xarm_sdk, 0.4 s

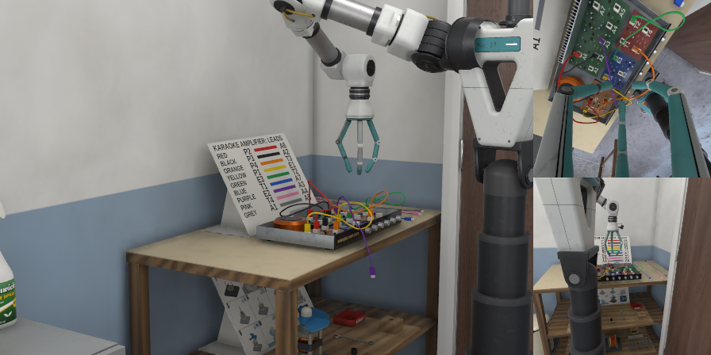R -31 -508 1033, 0 0 -100, -26 96 0, 43, tips 0 -28 200, 24 14 200, -24 14 200. Base. Camera 1645 1029 1345, -65 -75 -15, -76 65 0
arm.set_servo_cartesian([-31.5, -508.1, 1033.2, 179.9, -0.2, -164.7])
arm.set_gripper_position(210)
arm.move_thumb(0.0, -27.9, 199.7)
arm.move_index(24.1, 14.0, 199.6)
arm.move_middle(-24.4, 14.3, 199.5)
base.move(0.0, 0.0, 0.0)

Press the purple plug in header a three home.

arm.set_servo_cartesian([-32.2, -511.7, 1032.7, 179.8, -0.2, -158.7])
arm.set_gripper_position(191)
arm.move_thumb(0.0, -24.9, 199.7)
arm.move_index(21.6, 12.0, 199.6)
arm.move_middle(-21.9, 12.3, 199.5)
base.move(0.1, 0.0, 0.0)
